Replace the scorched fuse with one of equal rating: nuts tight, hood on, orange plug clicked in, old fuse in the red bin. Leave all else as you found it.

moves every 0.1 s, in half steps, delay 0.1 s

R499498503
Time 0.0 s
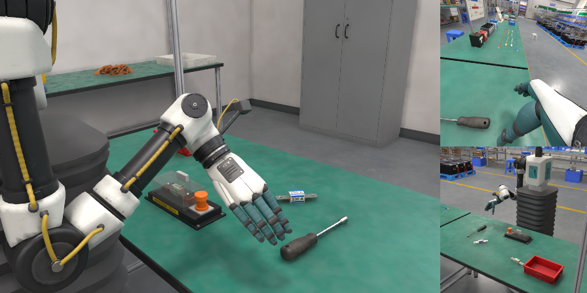C520 R516593404540590519543500410096t515488623i521606624m504606625r487607622l472604602e432577363

B499502501
B497507504
B494513508
B491520512
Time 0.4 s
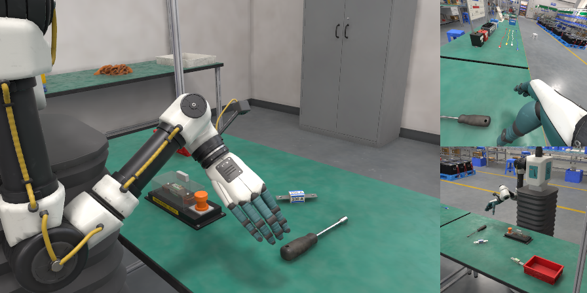C520 R514593406539590520544500410096t515488623i521606624m504606625r487607622l472604602e431577364

B488526516
B486531519
B483536521
B481541524
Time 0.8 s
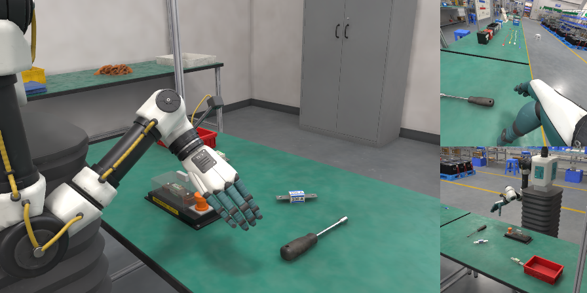C520 R501593418539590521548500412096t515488623i521606624m504606625r487607622l472604602e421577371

B480543526
B478546528
B477548530
B477549530
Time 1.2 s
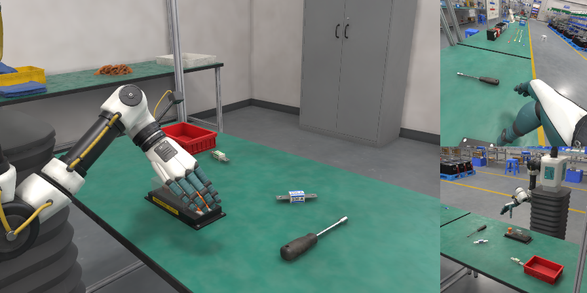C520 R480593435537590525555500417096t515488623i521606624m504606625r487607622l472604602e405577381

B477549529
B477547529
B478546528
B480542526
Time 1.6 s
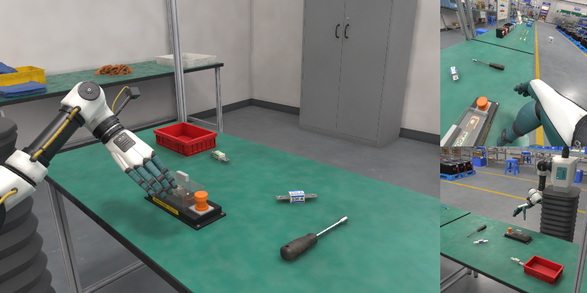C520 R455593452535590528562500422096t515488623i521606624m504606625r487607622l472604602e386577391

B482540524
B484535521
B486530518
B489524515
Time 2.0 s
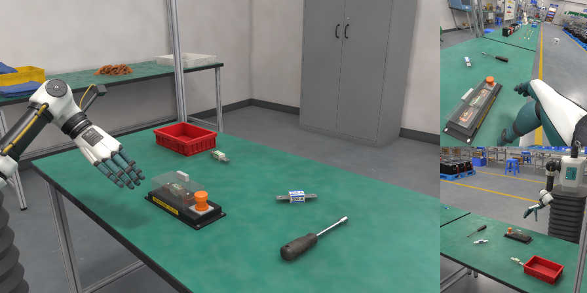C520 R434593463533590530568500426096t515488623i521606624m504606625r487607622l472604602e370577398

B492518511
B494512507
B497506503
hold
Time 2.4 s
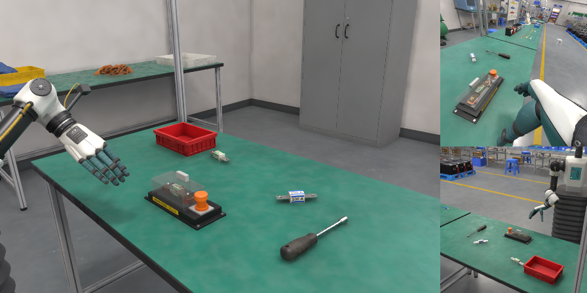C520 R425593467532590531570500428096t515488623i521606624m504606625r487607622l472604602e361577400

hold
hold
hold
hold
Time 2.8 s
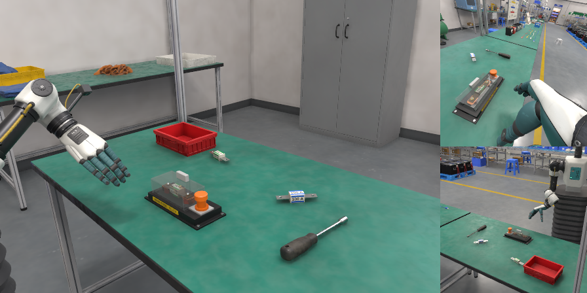C520 R426593467531590531570500428096t515488623i521606624m504606625r487607622l472604602e361577401

hold
hold
hold
hold
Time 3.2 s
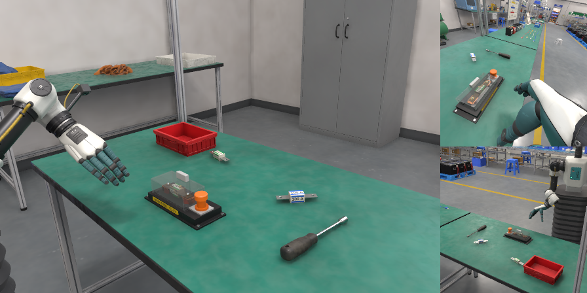C520 R426593467532590531570500428096t515488623i521606624m504606625r487607622l472604602e360577401

hold
Ri501500500m501500500r500484501l500495502
Ri502500500r500456492l502471507
Ri502500500m502500500r502439465l506443491
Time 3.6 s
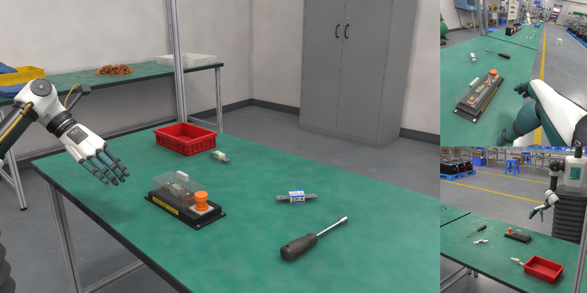C520 R426593467532590531570500428096t515488623i522605624m504606625r487596623l472600604e361577401

Rr503454448l507443463
Rl504469455
Rl501493468
Rl500500490
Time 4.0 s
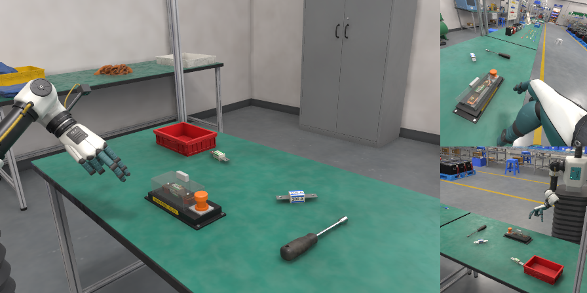C520 R426593467531590531570500428096t515488623i523606624m506606625r490540572l478538567e361577401

Rr500501496l501500495
R499498503
R503498503501500497500r500500498l500500498
R513496505501498493500r500500499
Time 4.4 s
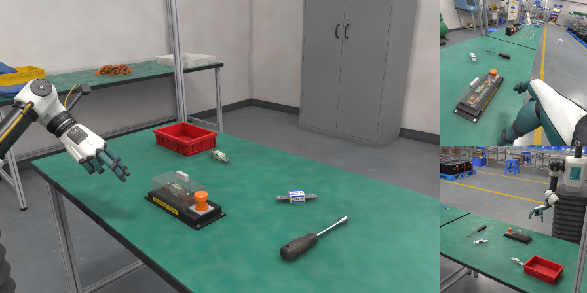C520 R426593468532590531570500428096t515488623i523606624m506606625r490540567l479539560e361577401

R520496507502496488500
R528494510503496486500
R535492511504496483500l500501500
R543490514505494481500
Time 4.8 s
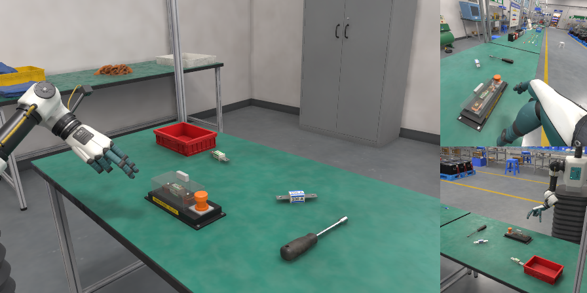C520 R432592469539586534571495430096t515488623i523606624m506606625r490540566l479539560e363577400

R548490516505492476500
R554486519506490473500
R557484521508488473500
R560482524509486470500
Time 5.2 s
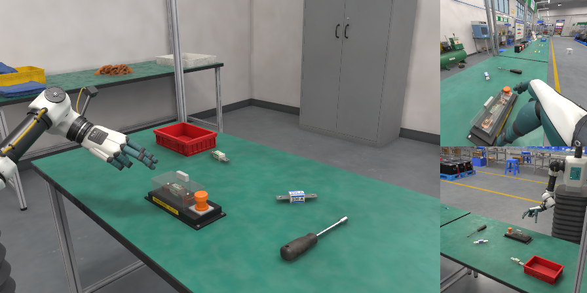C520 R444590473551576540574485435096t515488623i523606624m506606625r490540566l478539559e369577397

R561480526508482468500
R560478529508478468500
R560476529511476469500
R558476530511474469500
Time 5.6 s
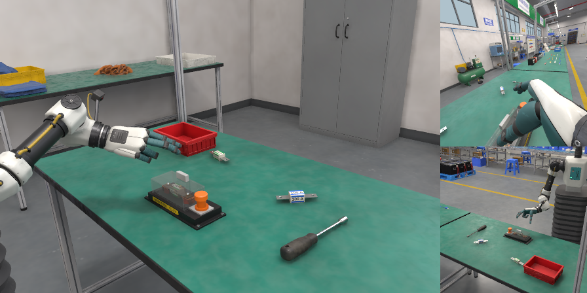C520 R458585479560560552578471444096t515488623i523606624m506606625r490540566l478539559e378575393

R555478531509470470500
R550480531508468473500
R545480529507464475500
R541482526507462480500
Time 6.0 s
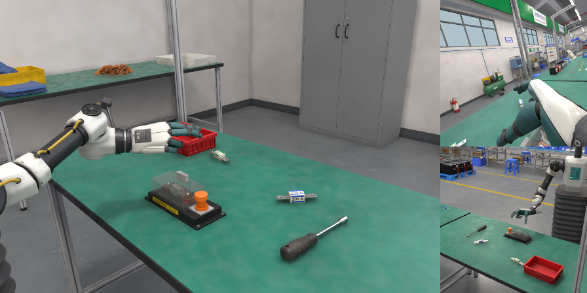C520 R470581486557544569581458460096t515488623i523606624m506606625r490540566l478539559e389571389

R537486521504462483500
R535488516502458484500
R530492509500458489500
R527496502498458494500
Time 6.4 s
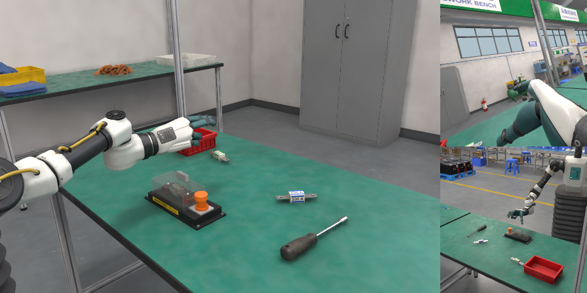C520 R478578491539536585584448484096t515488623i523606624m506606625r490540566l478539560e400565384

R524500496495458498500
R523502488491460499500
R521502478488462503500
R520504470486464508500
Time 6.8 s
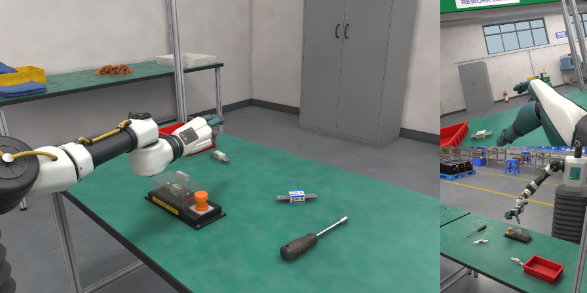C520 R483579489512540591584447512096t515488623i523606624m506606625r490540566l478539560e411556380

R520502465485468511500
R518500460483470512500
R515498454481472512500
R516494450480476515500
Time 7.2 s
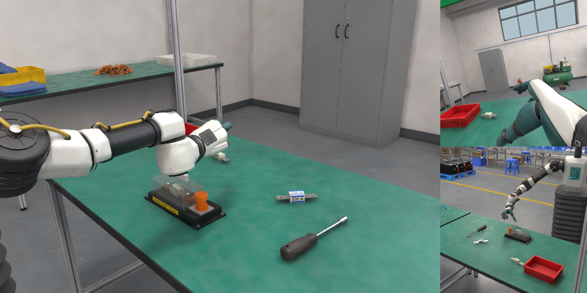C520 R486581480486550585582457538096t515488623i523606624m506606625r490540566l478539560e419546375

R515492448480478515500
R514492446480482515500
R512490447481484517500
R511488445481486517500
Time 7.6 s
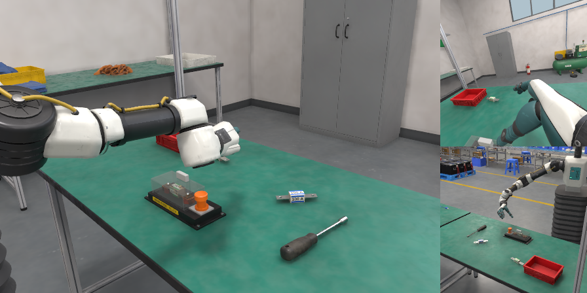C520 R489580468467559574579474556096t515488623i523606624m506606625r490540566l478539560e425536372

R509484449484490513500
R508484453486492513500
R506484458486492513500
R503484462487494510500
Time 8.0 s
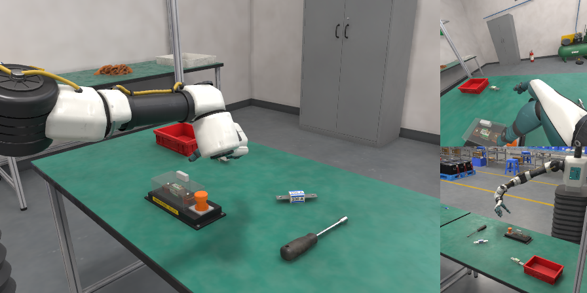C520 R491578456455562564576489564096t515488623i523606624m506606625r490540566l478539560e428528371

R502486469489496509500
R501488476492496508500
R499490483495498504500
R498492490496498502500
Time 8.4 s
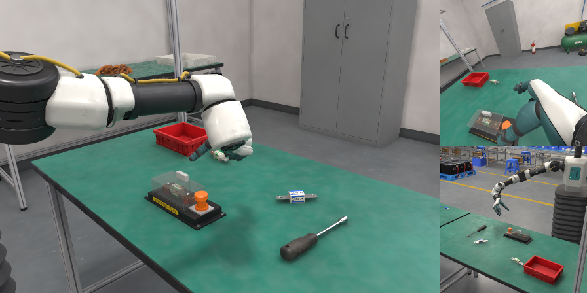C520 R492576450449564558574499567096t515488623i523606624m506606625r490540566l478539560e430524370

hold
hold
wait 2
R496494502
R494492502
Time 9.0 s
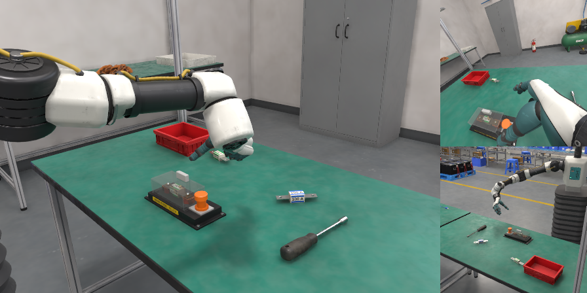C520 R492575449448564557574500567096t515488623i523606624m506606625r490540566l478539560e430523370

hold
hold
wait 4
R492518506t500511501i500485501m500488500
R489542511
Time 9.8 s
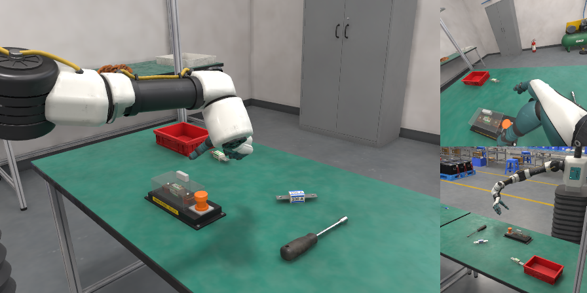C520 R492575449448564557574500567096t515488623i523606624m506606625r490540566l478539560e430523369

R488568518498502501500t500514501i500488500m500488500
R485584522t500512500i501489500m500488500
R483586522t500512500i501489500m500488500
R487572521t500511500i500495500m500489500
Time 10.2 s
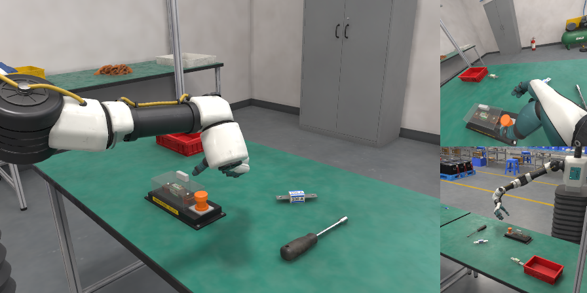C520 R490589452448564557574501567070t515504625i523588625m506591625r490540566l478539560e427535376

R489552515t500504500i500496500m500495500
R492530508t500503500m500497500
R494512502t500506499i500495499m500497499r500500499
Rt500502500i500499500m500499500
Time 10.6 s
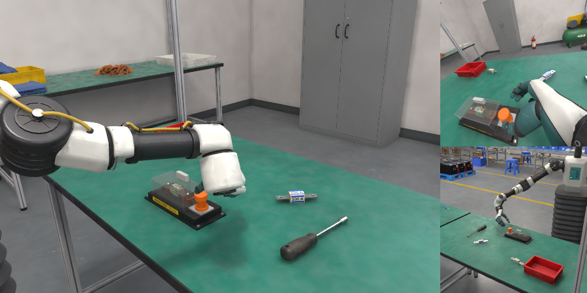C520 R488602455448564557574501567053t515513625i524580626m506581625r490540566l478539560e425543385

Ri500501500
hold
Rt500499500
Rr500500501
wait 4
R490510507
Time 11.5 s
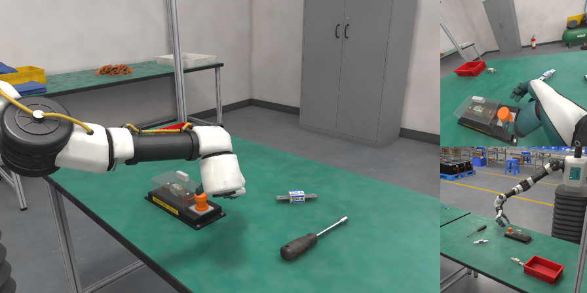C520 R488603455449564557574501567050t515514624i524579625m506580625r490540566l478539560e425543385

R483526516
R477536523
R477538523
R483532516
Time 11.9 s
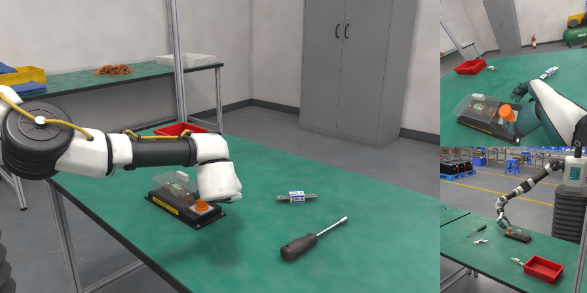C520 R485608458449564557574501567050t515514624i524579625m506580625r490540566l478539560e424546388

R487522510
R490516507
R493512505
R493506503
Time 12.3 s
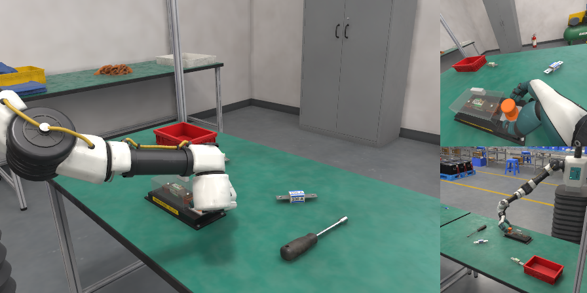C520 R483615461449564557575501567050t515514624i524579625m506580625r490540566l478539560e423549393

hold
hold
Rt500505500i500495500m500495500
hold
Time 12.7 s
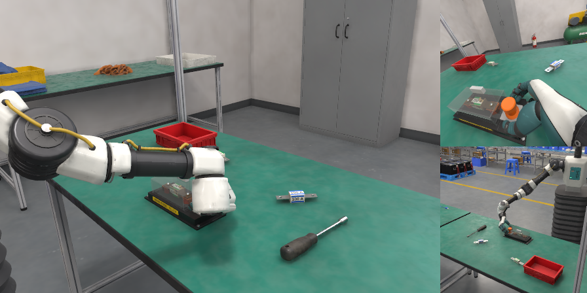C520 R483616461449564557575501567050t515514624i524579625m506580625r490540566l478539560e422549394

Rt500505500i500495500m500495500
Rt500504500i500495500m500495500
R498496501502500499500t500504500i500495500m500495500
Rt500504500i500495500m500495500
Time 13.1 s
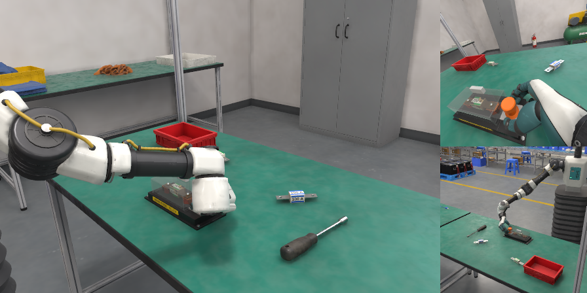C520 R483616461449564557575501567037t515520624i524572625m506572625r490540566l478539560e422549394

R496494502t500504500i500495500m500495500
Rt500504500i500495500m500499500
Rt500504500i500495500m500501500
Rt500505500i500495500
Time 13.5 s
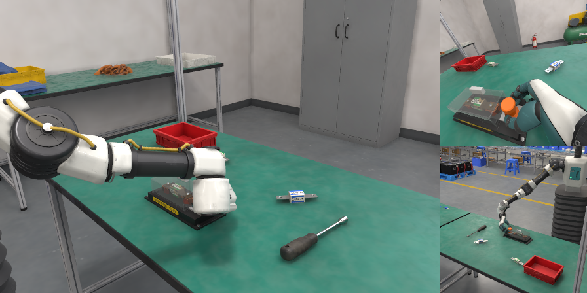C520 R483616461449564557575500567028t515525624i524566625m506569626r490540566l478539560e423549394

Rt500505500i499500500
Rt500505500
Rt501511497i499492498m500493498r500500498l501500499
Rt502520493i499486496m500489496r500500497l501500497
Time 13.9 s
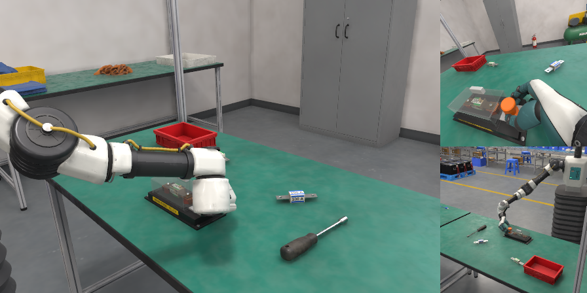C520 R483616461449564557574500567024t515529625i523566626m506570626r490540566l478539560e423549394

hold
Rt502522492i498487496m500490496r500500497l501500497
R496494500t502525490i498486495m499489496r500500497
Rt502528489i498485495m499488496r500500497l500500498
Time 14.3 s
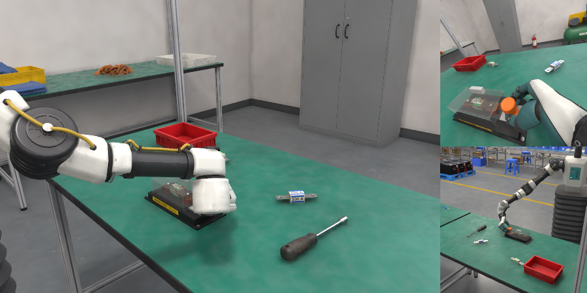C520 R483616461449564557575500567020t516530624i523563625m507567624r490540563l479540556e423549394

Rt502521492i499488496m499491497r500500497l500500498
Rl500500498
Rt502525491i498486496m499490497r500501497l500501498
Rt502528489i498485495m499488496l500501498
R497492497t503531487i498483494m499487495
Rt503528489i498485495m500489496r499501498l500501499
